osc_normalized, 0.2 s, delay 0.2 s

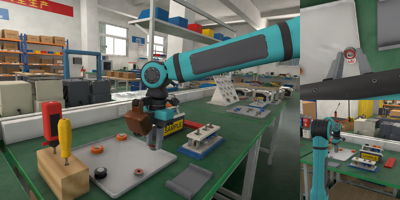R 682 -5 89, 0 0 -100, -96 29 0, 29. Camera 500 513 340, 36 -91 -19, -93 -37 4

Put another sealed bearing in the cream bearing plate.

[-0.131, -0.252, 0.066, -0.001, -0.001, -0.012, 1.00]
